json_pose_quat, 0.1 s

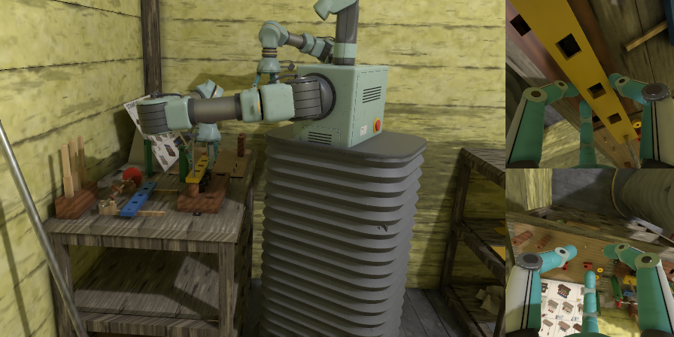R 428 -241 1060, 0 0 -100, -23 97 0, 42, tips 0 -29 146, 26 15 146, -25 15 147. L 420 152 864, 7 3 -100, 85 51 7, 37, tips 0 36 147, 15 -15 143, -15 -16 143. Base. Camera -449 1154 1253, 54 -80 -29, -82 -56 3
{"right": {"position": [0.428, -0.241, 1.060], "rotation": [0.000, 0.113, -0.994, 0.000], "gripper": 0.042, "thumb": [0.000, -0.029, 0.146], "index": [0.026, 0.015, 0.146], "middle": [-0.025, 0.015, 0.147]}, "left": {"position": [0.420, 0.152, 0.864], "rotation": [0.022, 0.492, 0.870, 0.031], "gripper": 0.037, "thumb": [0.000, 0.036, 0.147], "index": [0.015, -0.015, 0.143], "middle": [-0.015, -0.016, 0.143]}, "base": [0.000, 0.000, 0.000]}

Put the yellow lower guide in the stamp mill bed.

{"right": {"thumb": [0.000, -0.028, 0.146], "middle": [-0.025, 0.014, 0.147]}, "left": {"position": [0.421, 0.153, 0.873], "rotation": [0.023, 0.487, 0.873, 0.032], "gripper": 0.041, "thumb": [0.000, 0.039, 0.147], "index": [0.018, -0.016, 0.143], "middle": [-0.017, -0.017, 0.143]}}
